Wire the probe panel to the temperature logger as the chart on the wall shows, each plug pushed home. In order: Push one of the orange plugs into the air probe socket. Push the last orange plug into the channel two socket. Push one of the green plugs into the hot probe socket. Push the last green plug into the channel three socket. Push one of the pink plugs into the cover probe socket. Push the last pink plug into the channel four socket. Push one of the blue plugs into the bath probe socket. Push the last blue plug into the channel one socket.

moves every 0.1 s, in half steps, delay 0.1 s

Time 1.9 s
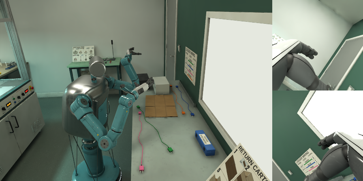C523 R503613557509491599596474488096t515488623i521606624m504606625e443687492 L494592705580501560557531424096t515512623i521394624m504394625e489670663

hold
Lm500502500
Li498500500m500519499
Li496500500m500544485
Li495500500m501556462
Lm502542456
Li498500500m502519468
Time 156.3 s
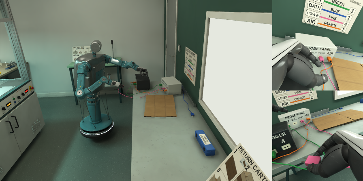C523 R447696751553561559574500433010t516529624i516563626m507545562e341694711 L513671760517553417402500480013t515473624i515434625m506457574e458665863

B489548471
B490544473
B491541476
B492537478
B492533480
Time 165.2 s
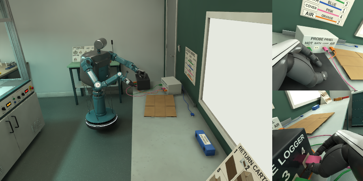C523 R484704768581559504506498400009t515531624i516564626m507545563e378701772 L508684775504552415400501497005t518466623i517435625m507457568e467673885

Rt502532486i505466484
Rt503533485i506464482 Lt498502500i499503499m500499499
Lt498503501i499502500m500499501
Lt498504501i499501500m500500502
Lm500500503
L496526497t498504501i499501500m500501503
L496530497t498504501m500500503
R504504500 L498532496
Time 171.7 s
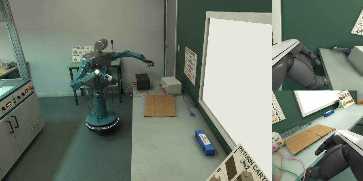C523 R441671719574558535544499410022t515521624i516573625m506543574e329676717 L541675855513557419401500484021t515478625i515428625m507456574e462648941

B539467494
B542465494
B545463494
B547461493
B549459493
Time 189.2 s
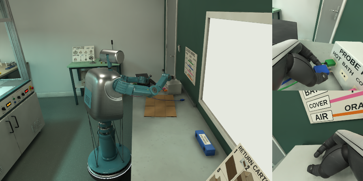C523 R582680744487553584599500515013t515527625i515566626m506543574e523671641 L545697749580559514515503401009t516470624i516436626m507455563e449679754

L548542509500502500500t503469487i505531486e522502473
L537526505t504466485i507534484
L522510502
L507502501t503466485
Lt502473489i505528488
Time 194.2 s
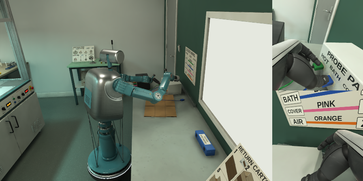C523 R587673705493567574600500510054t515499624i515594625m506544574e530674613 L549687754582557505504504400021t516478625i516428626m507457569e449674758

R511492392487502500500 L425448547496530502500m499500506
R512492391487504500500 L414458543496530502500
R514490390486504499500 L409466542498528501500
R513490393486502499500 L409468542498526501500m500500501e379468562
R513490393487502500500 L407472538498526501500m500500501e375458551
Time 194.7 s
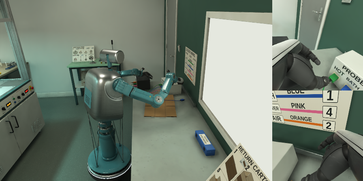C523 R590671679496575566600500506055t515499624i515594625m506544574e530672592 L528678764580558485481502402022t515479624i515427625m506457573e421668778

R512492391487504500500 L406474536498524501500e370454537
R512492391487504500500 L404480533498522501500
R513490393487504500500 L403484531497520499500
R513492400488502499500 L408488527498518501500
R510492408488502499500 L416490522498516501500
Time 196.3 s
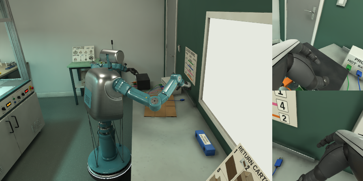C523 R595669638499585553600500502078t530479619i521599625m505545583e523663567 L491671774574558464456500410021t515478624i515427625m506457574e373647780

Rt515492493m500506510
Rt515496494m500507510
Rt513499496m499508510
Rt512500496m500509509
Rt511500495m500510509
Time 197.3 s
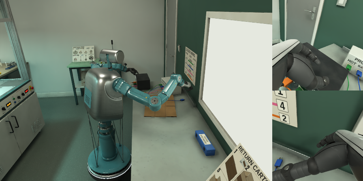C523 R595669638499584553600500502096t568475605i521599625m505572611e523663568 L491671775574558465456500410021t515478624i515427625m506457574e373647781

Rt511500492m499510504 B508527508
Rt510501493m499507504 B510536511
Rt511502492m500505504 B512545514
Rt509502493m500504504 B515552516
Rt509503493m500504503 B517557517
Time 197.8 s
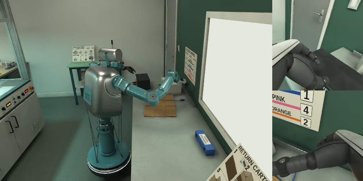C523 R589669668497585553600500506096t585476593i521599625m504585618e521663595 L479671800575558468461500408021t515478624i515427625m506457574e361647801

Rt509503493m500505503 B517561517
Rt507502494m500505503 B517562518
Rt507502493m500505503 B517561518
Rt509502489m500505503 B516558518
Rt509503489m500505502 L502500499500502500500 B515554516
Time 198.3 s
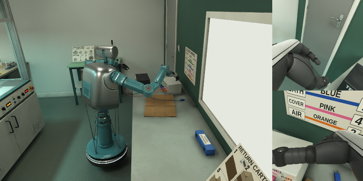C523 R577669715493585553599500513096t597481583i521599625m504593622e514663637 L458671839577558473467500406021t515478624i515427625m506457574e340647831

Rt507503491m500505502 B514548514
Rt506503492m500505502 B512540512
Rt506503493m500504502 B509530509
Rt505503494 B506520506
Rt505503491m500501500 B502509503
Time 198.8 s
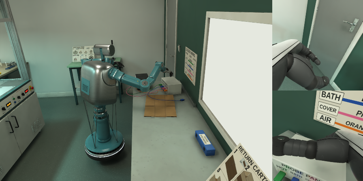C523 R569668742491585552599500517095t608489572i521599625m504600626e509663661 L445671861578557475470500405021t515478624i515427625m506457574e327646848

Rt507503486
R501500497500500500500t506502486
Rt504503489
Rt504503487
R500500500t504504490
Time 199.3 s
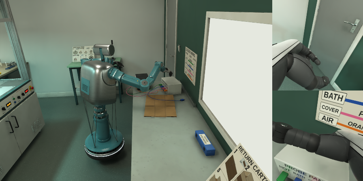C523 R568668742491585552598500517090t617495551i521599625m504600625e509663662 L444671861578558476470500404021t515478624i515427625m506457574e327647848

Rt502503494
Rt502503493
Rt503504490
Rt502504493
Rt502504492
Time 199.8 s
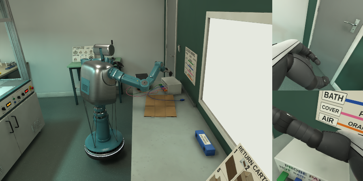C523 R568668742491585552598500517081t622503541i521599625m504600625e509663662 L444671861578558476470500405021t515478624i515427625m506457574e327647848

R506502499t501501492
R523506501
R541512501
R557516501t500500499
R564516500
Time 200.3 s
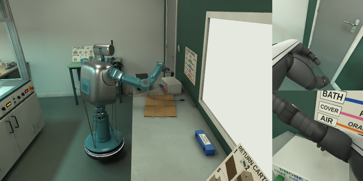C523 R578671742490585552598500518080t623504533i521599625m504600625e510663667 L444671861578558476470500404021t515478624i515427625m506457574e327647848

R566518501
R566518501
R566518501
R564522500
R547538500
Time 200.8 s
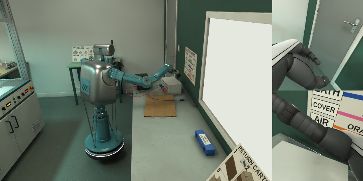C523 R594676743490585552598501518080t623504533i521599625m504600625e514660680 L444671861578558476470500404021t515478624i515427625m506457574e327647848

R530554500
R513564500
R500562500
R487544498
R479524495
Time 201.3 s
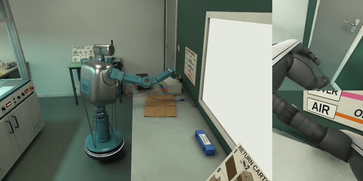C523 R597690743491585552598500517080t623504533i521599625m504600625e513665682 L444671861578558476470500405021t515478624i515427625m506457574e327647848

R476510497
R473504501
R465502503
R457502505i500491503
R448502505i501486504m500494501
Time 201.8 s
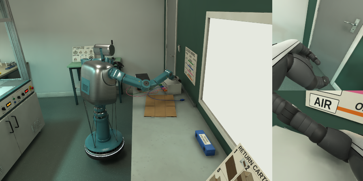C523 R591691742492585552599499516089t623504533i521611621m504605624e510669674 L445671861578558476470500405021t515478624i515427625m506457574e327646848

R444502510i501485505m500489501
R443502512m501485501
R443504512m502483501e486504465
R441510513m502482501e488502468
R449504511m503482500
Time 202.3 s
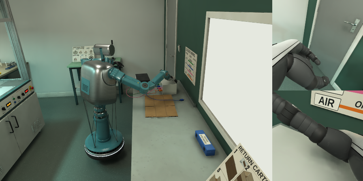C523 R580691742493585553599499515085t623504533i521607623m503601625e507671665 L445671861578558476470500405021t515478624i515427625m506457574e327646848

R455506513i501488504
R464502513
Ri501489503m503485500
Ri501488503m503487500
Rm502489500
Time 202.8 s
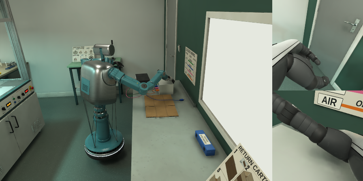C523 R575691742492585552599499515081t623504533i522603625m505597626e505671662 L445671861578558476470500405021t515478624i515427625m506457574e327646848

Ri500490503m501493499
Ri500489503m500496499
R484504508i500488503m499498499
R480504509m498501499
R477504508m497503500
R477504508m497504501
R480504509m498504501
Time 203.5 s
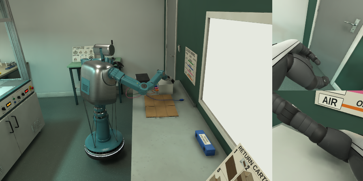C523 R574691742492585553599500516083t623504533i521605624m503600625e505671661 L445671861578558476470500405021t515478624i515427625m506457574e327646848

R481506508m501501501
R484506508m502498500
hold
R491506509
R496506509m501499500
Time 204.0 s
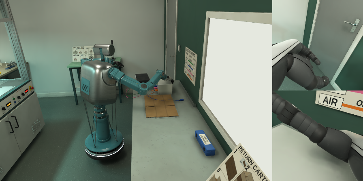C523 R573691742492585553599500516083t623504533i521605624m503601625e505671661 L445671861578558476470500405021t515478624i515427625m506457574e327646848

R502504508
R506504508i501487503
R508492507
R509474504i501491502
R506450503
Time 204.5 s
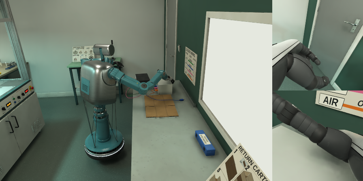C523 R575690743491585552599500517078t623504533i521594627m504600625e506670664 L444671861578558476470500404021t515478624i515427625m506457574e326646848

R501432502
R497430499i500498500
R497438499
R498460501
R498484501
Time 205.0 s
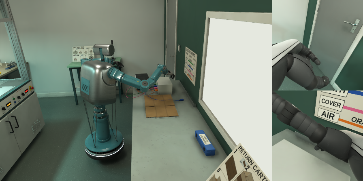C523 R575674743491585552598500517075t623504533i522589628m504600625e509665666 L444671861578558476470500404021t515478624i515427625m506457574e327646848

R500498500
hold
Rt499497507i497504499m500489499
R501502493502506499500t486487539i493504497m501450474
R500502482504512498500t463483564i494498497m502446449
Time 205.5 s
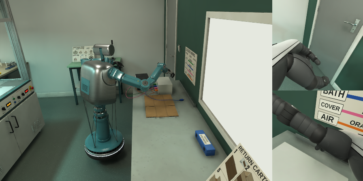C523 R575673743492585553599500516070t621501545i519591627m507582622e509665666 L444671861578558476470500405021t515478624i515427625m506457574e327646848

R499502469505520497500t434488572i496495498
R498502458507528496500t411504555i497492499
R497502452508532494500t425512529i499488500
R496502450510534493500i500487500
R495504448510534493500t483512501i500495500e473482444
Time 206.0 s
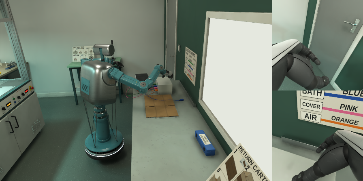C523 R575673732510581558599495490048t519497624i515577625m506544575e503664653 L444671861578558476470500405021t515478624i515427625m506457574e327646848

R495504448509534495500t496510500i500495500e472478447
R496504450509536495500t499510500e477474458
R496502450510536493500t500510500e478476462
R496504450510534493500t500510500
R496504450509534495500t500511500
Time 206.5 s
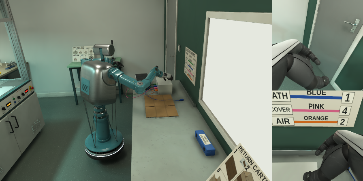C523 R575674718534574558590491458030t515513625i515572625m506544574e497658641 L444671861578558476470500405021t515478624i515427625m506457574e327647848

R497510452509536495500t500501500i500497500
R499516451508536494500t500509499i501488498m500500498
R498524449510536493500t500502500i500501500m500499500e480534492
R496532450510536493500t500506499i500498499m500499500
R497536452508536494500t500501500i499507501m500500501
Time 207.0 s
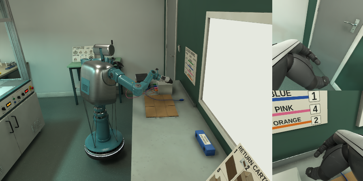C523 R575679703558566548569491428019t515521624i516569625m506543574e492665638 L444671861578558476470500405021t515478624i515427625m506457574e327646848

R499536451508536494500
R497536452508534494500
R497536452511534494500i500501500e485534506
R498536454511536494500e489532508
R498536454508536494500e490532512
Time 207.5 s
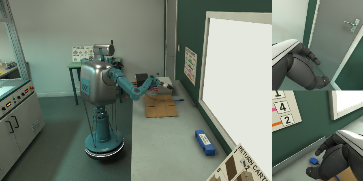C523 R575688691574559534545495411021t515521624i515572625m506543574e487675639 L444671861578558476470500405021t515478624i515427625m506457574e327647848

R499534455508534494500e490532515
R500532457508532494500e491530516
R499526464506528494500e494524514
R500520475505520497500
R500512487504512498500
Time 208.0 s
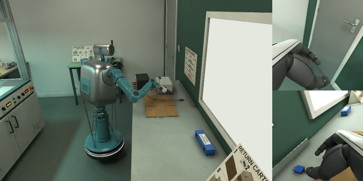C523 R575695680583553516519500402021t515521624i515572625m506543574e485682643 L444671861578558476470500405021t515478624i515427625m506457574e327646848

R499504494
hold
hold
R515508503
R531518504
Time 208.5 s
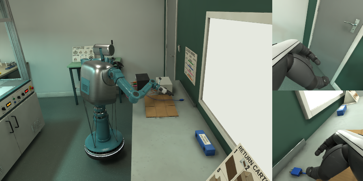C523 R576696679584553515517500402021t515521624i515572625m506543574e485683644 L444671861578558476470500405021t515478624i515427625m506457574e327646848

R546530505
R556536504500502500500
R563542507
R566546508
R556548507500500500500e524510546
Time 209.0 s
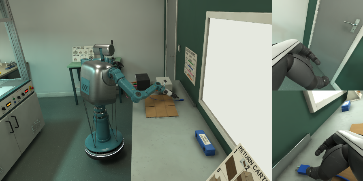C523 R592706681584553514516500401021t515521624i515572625m506543574e491687655 L444671861578558476470500404021t515478624i515427625m506457574e327646848

R543546504e519508540
R529538503e512508530
R518530504500500500500e507508521
R510516502
hold
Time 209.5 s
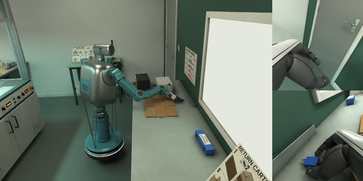C523 R599714682584553514516500401021t516521624i516572625m506543574e494689662 L444671861578558476470500404021t515478624i515427625m506457574e327647848

R500506500
hold
Rt498502500i499498500 Lt500498500i500503500
Rt499505500i500496500 Lt500496500i500505500
Lt500496500i500505500
Rt499505500i500495500 Lt500496500i500504500
Rt499504500i500495500 Li500504499
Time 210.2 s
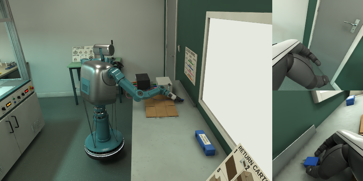C523 R599714682584553513516500401017t516525624i516570625m506543574e494689662 L444671861578558476470500405016t515475624i516432626m506457574e327647848

Rt498504500i499495500 Lt501490498i501511497m500500498
Rt499505500i500494500 Lt499500500i500501500m500499500
Rt499505500i500493500 Lt500494499i500506499m500500499
Rt499505500i500493500 Lt500504501i499495501m500500501
Rt499507498i500491497 Lt500503501m500500501
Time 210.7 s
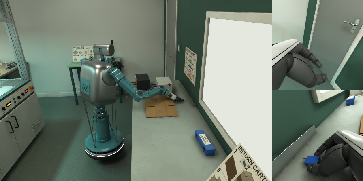C523 R599714681584553513516500401011t516529625i516566627m506543574e494689662 L444671861578558476470500405007t515469623i516438624m506457573e327647848

Rt501520493i503478492m500500497
Rt503531486i506468484
R496502502t503534485i506467484m500500497 L502500499
R492486502501498502500t503535485i506466484m500500497 L512500496
R483462502501496502500m500500497 L525500491500502500500
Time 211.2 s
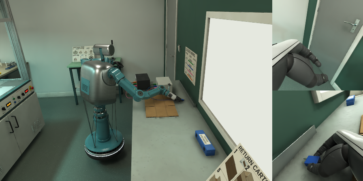C523 R599714682584553514516500401008t516530624i515563625m506544571e494688661 L445671861578558476470500404013t515473625i515434625m506456574e327647849

R472438511500490500500t502529489i505472489m500500497 L536500490500504500500
R460426526500486500500t501521493i503479493m500500497e493474456 L544500485499504498500
R450426542500484500500t501520493i503480493m500500497e495474462 L554500482499504498500
R443430555500482500500t502523492i504476491m500500497e497480472 L562500480500504500500
R440434562500480500500t502527490i505473489m500500497e497484481 L567500478500506500500
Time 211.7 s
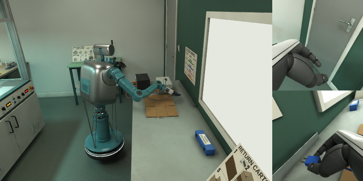C523 R589697689582553523527500404009t516530624i515564626m507544567e492683651 L456671857578557473467500406013t515473625i515434625m506456574e341655853

R440434562500480500500t503530488i506469487m500500497e502486487 L568500479501506497500
R440434562500480500500t503533486i507467484m500501498e506486494 L568500479501504497500
R439438564501480502500t503534485i507465483m500501498e511490503 L568500479499504498500
R439444569500478500500e514492513 L567500478499506498500
R440454575500476500500i507466483e518498520 L567502478
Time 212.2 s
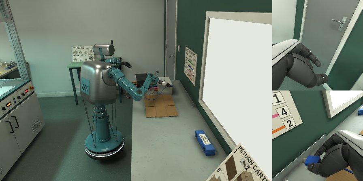C523 R572680706576553537544500410009t516530624i515563626m507545563e494680651 L475671851577556469462500407013t515473625i515434625m506456574e360662856

R443460580500474500500e519504531 L567500478500504500500
R443464585501472502500e521508539 L567500478499506498500
R441466586501472502500e522508545 L568500479499506498500
R441468586500472500500e521508552 L568500479501504497500
R443468585500472500500e522508558 L567500478501504497500
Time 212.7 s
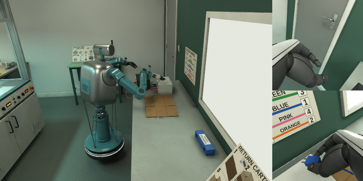C523 R556670728565553554564500423009t516530624i515563626m507545562e499682662 L493671845575555464457500410013t515473625i515434625m506456574e379664854

R443468585500474500500e522506563 L567500478499506498500
R443468585500474500500t503531487i506469486e521504568 L568498479499506498500
R445468584500472500500t502525490i505475490e520502571 L567500478499504498500
R446474586501472502500t501518494i503482494m500501499e516502573 L567502478500504500500
R448482589501472502500t501516495i500483494e511502571 L568500479500504500500
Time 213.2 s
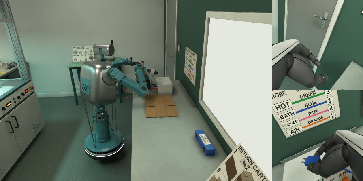C523 R540661752550553568581500441008t515531624i523563626m507545562e505683681 L512671839574554460453500412013t515473625i515434625m506456574e396664848

R452498593502470499500t505516495i494483493e501506561 L566498479501504497500
R460516594502470499500t507520493i500479492m500500501e494512548 L562500480501504497500
R465524591500470500500t506524492i503476491 L554500482499504498500
R468524585500472500500t504527490i505474490 L546500484499504498500
R474520566500478500500t503530488i506471488 L536500487
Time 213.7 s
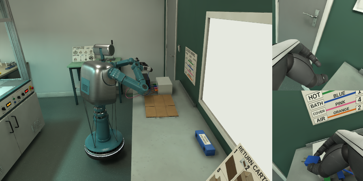C523 R526664779529553580594500466009t517530624i519564626m507546562e503685695 L529671833573553456448500414013t515473625i515434625m506456574e410661840

R484516547501484502500t503533485i503467484 L528500492
R493508524t507534485i497466483 L514498497500500500500
Rt508528489i504472488
R500500500502500499500t505521493i503480493m500500499
Rt502517495i502484495
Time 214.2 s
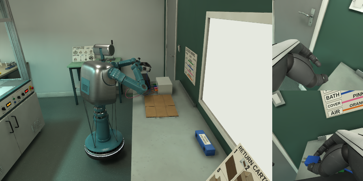C523 R524666786522553582596500473009t518530624i515563626m507546563e502687698 L533671832572553456448500415013t515473625i515434625m506456574e414660837

L500502500
hold
hold
B500501499
B500505496
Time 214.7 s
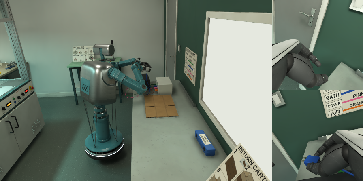C523 R524666785523553582596500473010t518530625i515564626m507546562e502687698 L533671832572553456448500415013t515473625i515434625m506456574e414660837

B499510492
Rt499517495m500500501 B499516487
B499522482
B498527478
B498532474
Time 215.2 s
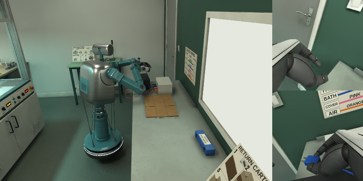C523 R521666785527553581595500468010t517530625i515564626m507546562e494687698 L532671831570553452443500418013t515473625i515434625m506456574e413660843

B498537470
B498541467
B498545463
B499549459
B499554456
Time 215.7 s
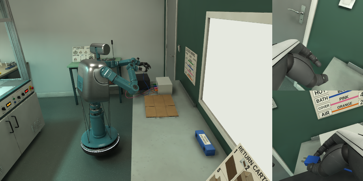C523 R514666784537553577590500457010t517530625i515564626m507546562e475687702 L531671828564553444434500425013t515473625i515434625m506456574e414660856

B498557454
B498560451
B498563448
B498566446
B498568445
